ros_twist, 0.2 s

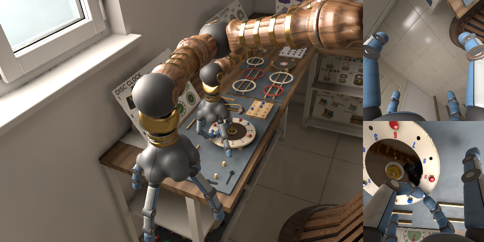R 582 46 49, 1 0 -100, 65 76 0, 7, tips 0 -13 163, 123 0 175, 0 13 163, -116 0 176. L 446 550 291, 0 0 -100, 0 -100 0, 195, tips 0 110 179, 110 0 179, 0 -110 179, -110 0 179. Camera 141 940 867, 45 -67 -59, -87 -48 -11

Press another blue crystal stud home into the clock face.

right_twist: {linear: {x: 0.000, y: -0.001, z: -0.007}, angular: {x: 0.00, y: 0.00, z: 0.00}}
right_gripper: {position: 0.000}
right_thumb: {thumb_x: 0.000, thumb_y: 0.000, thumb_z: 0.000}
right_index: {index_x: 0.000, index_y: 0.000, index_z: 0.000}
right_middle: {middle_x: 0.000, middle_y: 0.000, middle_z: 0.000}
right_ring: {ring_x: 0.000, ring_y: 0.000, ring_z: 0.000}
left_twist: {linear: {x: 0.000, y: 0.000, z: 0.000}, angular: {x: 0.00, y: 0.00, z: 0.00}}
left_gripper: {position: 0.195}
left_thumb: {thumb_x: 0.000, thumb_y: 0.000, thumb_z: 0.000}
left_index: {index_x: 0.000, index_y: 0.000, index_z: 0.000}
left_middle: {middle_x: 0.000, middle_y: 0.000, middle_z: 0.000}
left_ring: {ring_x: 0.000, ring_y: 0.000, ring_z: 0.000}
